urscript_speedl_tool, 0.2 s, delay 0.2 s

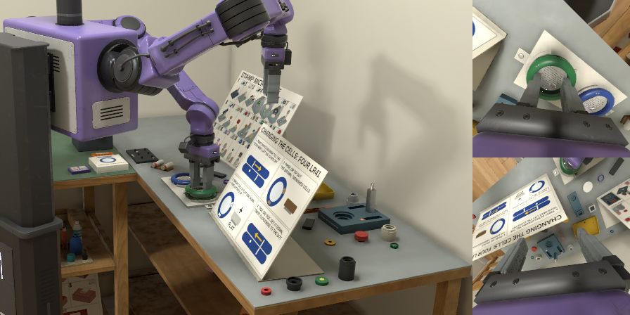R 103 405 1763, 0 100 0, -6 0 100, 94. L -73 699 1867, 0 100 0, -75 0 66, 39. Base. Camera 742, 1 31 95, 100 -4 0

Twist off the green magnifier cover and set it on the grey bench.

speedl(in_tool([0.000, 0.000, 0.000, 0.00, 0.00, 0.00]), a=5) # right
rq_move(0) # right
speedl(in_tool([-0.046, 0.069, -0.097, 0.00, 0.00, 0.00]), a=5) # left
rq_move(142) # left
set_base([0.000, 0.000, 0.00])
